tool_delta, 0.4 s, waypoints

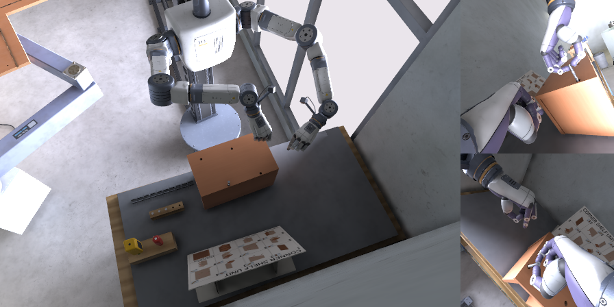R 133 1161 637, -2 99 10, 55 9 -83, 0, tips 17 35 106, 19 56 108, 7 44 70, -10 41 61, -21 40 56. L 255 1191 591, -43 83 -36, 53 55 64, 0, tips 21 -44 80, 18 -48 125, 6 -44 74, -10 -40 66, -22 -38 59. Base. Camera 1412, 0 90 43, 100 0 0

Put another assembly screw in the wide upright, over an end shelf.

R500501513500500500501t500501499i500499499m500500500r500500500l500500501 L500500500t500500500i500500500m500500500r500500501l500500500
